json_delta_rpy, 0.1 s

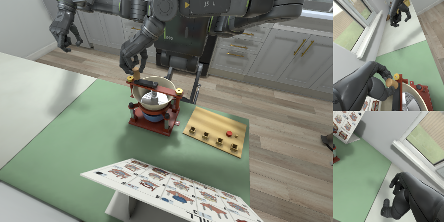R 411 -374 234, 0 0 -100, 100 -1 0, 20, tips 17 23 106, 17 72 108, 6 44 74, -10 40 66, -22 39 59. L 462 -54 244, 3 2 -100, -49 87 0, 18, tips 15 -31 124, 23 -65 125, 6 -64 125, -10 -42 56, -22 -42 51. Base. Camera 866 191 562, -62 -19 -76, -32 95 3

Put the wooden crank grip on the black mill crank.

{"left": {"position": {"x": 0.1, "y": -0.2, "z": -1.2}, "grip": 0.04}}
